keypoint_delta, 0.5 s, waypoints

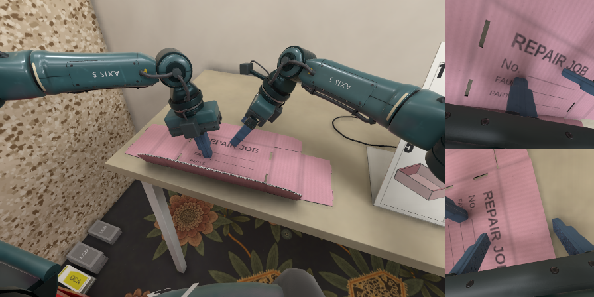R 49 345 454, -49 87 10, 33 7 94, 100. L -38 354 376, 26 96 -7, 96 -26 -11, 0. Base. Head 17 42. Camera 369, 0 67 74, 100 0 0

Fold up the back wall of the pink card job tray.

R499510499500500502500499502 L500515499500499495492500496 B500500500
